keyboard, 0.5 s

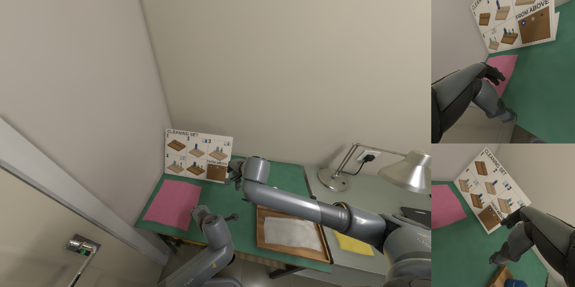R 81 548 365, -1 100 0, -24 0 97, 78, tips 17 -1 124, 28 93 127, 6 95 125, -17 95 121. L -49 697 240, -1 100 -1, 58 0 -82, 80, tips 17 2 124, 28 -95 125, 6 -95 125, -17 -95 121. Camera 803, 0 68 73, 100 0 0

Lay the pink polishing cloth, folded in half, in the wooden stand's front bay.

R> d37 w4 e4 L> d26 w11 e4
